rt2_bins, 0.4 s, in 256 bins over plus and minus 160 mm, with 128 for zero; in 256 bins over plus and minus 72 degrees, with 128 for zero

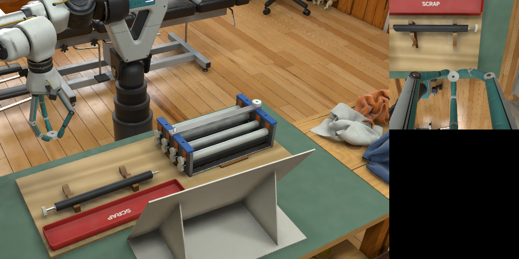R 414 -426 158, 0 0 -100, -50 -87 0, 23, tips 0 -19 199, 15 8 199, -16 7 199. Base. Camera 1524 -677 958, -69 44 -58, 51 86 4

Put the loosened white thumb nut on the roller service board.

0 122 138 94 128 128 128 243 128 128 128 128 128 128 128 128 128 128 128 128
